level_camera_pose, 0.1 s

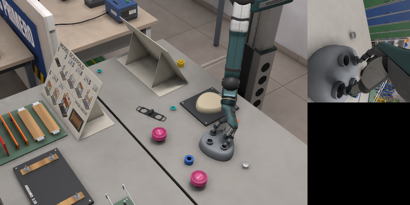R 292 1200 1154, -52 81 -26, 45 0 -89, 50, tips 15 2 125, 15 92 125, 6 43 74. Base. Camera 1269, 0 66 75, 100 0 0
R573800538448581474545500411050t500500500i500500500m500500500 B500500500

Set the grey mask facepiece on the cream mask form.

R573803539449582474545500411051m500500501
